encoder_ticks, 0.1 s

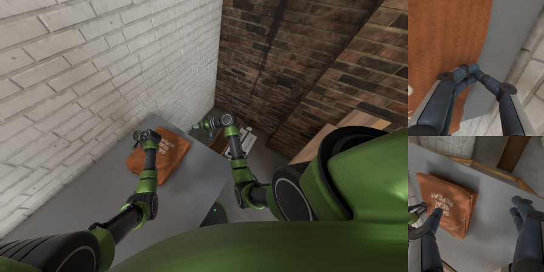R joints 4 4 106 58 -80 118, 546 -109 164, 18 37 -91, -41 -82 -41, 124, tips 0 -71 146, 12 71 146, -12 70 147. L joints -8 14 78 -60 -63 -105, 643 278 67, 25 32 -91, 56 72 41, 0, tips 0 3 144, 12 -3 146, -12 -2 146. Torso joints 688. Base. Head -15 58. Camera 100 -18 879, 51 -14 -85, -26 -97 0
2093,2090,3259,2703,1134,3395,124,0,-71,146,12,71,146,-12,70,147,1959,2203,2931,1366,1327,850,0,0,3,144,12,-3,146,-12,-2,146,688,0,0,2048,1878,2709

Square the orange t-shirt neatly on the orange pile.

2093,2090,3259,2703,1134,3395,124,0,-71,145,12,70,146,-12,71,147,1959,2205,2910,1357,1337,869,0,0,-4,141,12,3,143,-12,3,143,688,0,0,2048,1879,2709
